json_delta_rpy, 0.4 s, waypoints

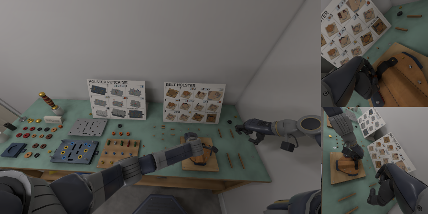R 415 -394 231, 0 0 -100, 70 71 0, 20, tips 17 22 107, 17 71 108, 6 43 74, -9 40 66, -21 39 59. L 458 -177 35, 0 0 -100, -98 18 0, 1, tips 18 -34 107, 18 -56 109, 7 -45 63, -11 -43 56, -22 -42 51. Base. Head 3 48. Camera 113 1 769, 67 4 -74, 5 -100 0

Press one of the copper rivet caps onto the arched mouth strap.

{"right": {"position": {"x": -0.2, "y": -0.1, "z": -0.2}, "thumb": {"thumb_x": -0.1, "thumb_y": 0.2, "thumb_z": 0.0}, "middle": {"middle_x": 0.0, "middle_y": 0.4, "middle_z": -0.1}, "ring": {"ring_x": 0.0, "ring_y": 0.1, "ring_z": 0.1}, "little": {"little_x": 0.2, "little_y": 0.0, "little_z": 0.0}}, "left": {"position": {"x": -0.1, "y": -0.9, "z": 2.7}, "grip": 0.00, "thumb": {"thumb_x": 1.1, "thumb_y": -7.0, "thumb_z": -3.6}, "index": {"index_x": 1.1, "index_y": 6.7, "index_z": -3.6}, "middle": {"middle_x": -0.1, "middle_y": 0.0, "middle_z": 0.6}, "ring": {"ring_x": -0.2, "ring_y": -0.2, "ring_z": -0.1}, "little": {"little_x": 0.3, "little_y": 0.0, "little_z": -0.1}}, "base": {"forward": -0.1, "left": 0.1, "turn_left": 0.0}, "head": {"pan": 0.1, "tilt": 0.0}}
